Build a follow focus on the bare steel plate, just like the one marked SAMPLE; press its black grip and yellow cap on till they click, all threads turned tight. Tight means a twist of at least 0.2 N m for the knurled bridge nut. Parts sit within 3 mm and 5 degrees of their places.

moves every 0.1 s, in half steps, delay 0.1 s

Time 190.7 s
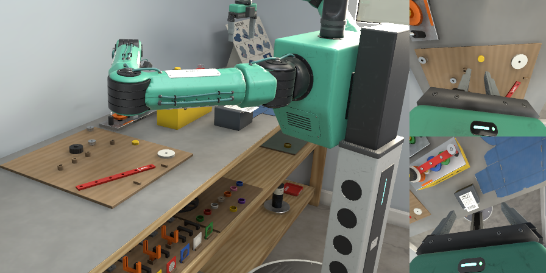C522 R536579695500600499569501572110e619538736 L442632611499600500572501431032e456581522

L500522376499510498500
L499522378498510501500
L499522378498508501500
L501522377500508500500
L499524378500508500500
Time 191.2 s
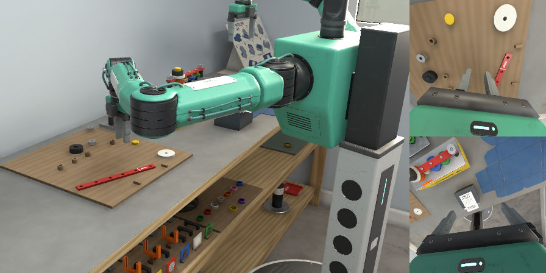C522 R536579695500600499569501572110e619538736 L441639576500600500566500425032e474583492

L499528391498508501500
Re496502501 L500530413497508500500e557502455
L501534444
L501534472500502500500
L502524486
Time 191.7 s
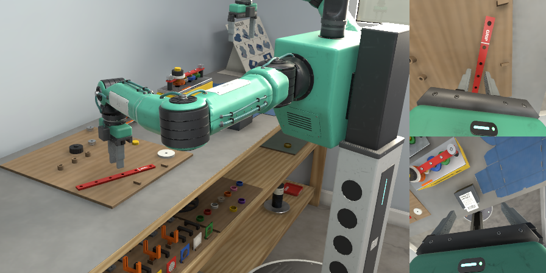C522 R536579695500600500570501572110e619539736 L440648553500600500561500421032e492583476

L502508496
hold
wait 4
L504496502
hold
hold
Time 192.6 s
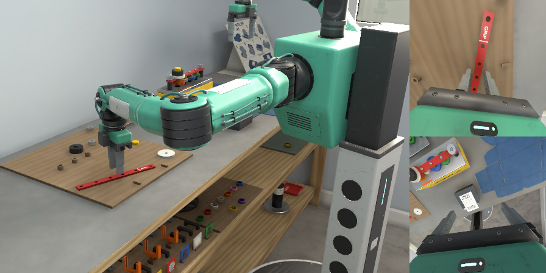C522 R536579695500600500569501572110e619539736 L440650552500600500561500421032e493583476

hold
L504510502
L506520501
L506522501
L503520500
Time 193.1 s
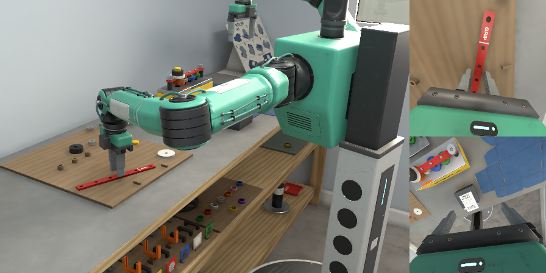C522 R536579695500600500569501572110e619539736 L441653552500600500561500421032e492582476

L503512500
L503502500500498500468
hold
hold
hold
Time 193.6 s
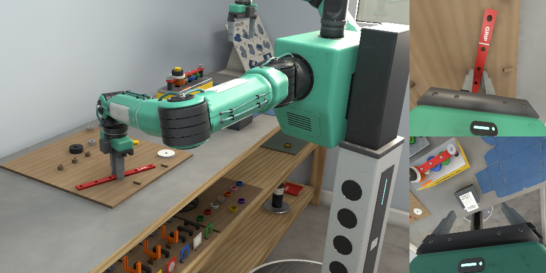C522 R536579695500600500569501572110e619539736 L441656552500600500562500421019e492582476

L501494502
L502472506501496502500
L502446519501486502500
L500430550500462500500
L497424580499438498500
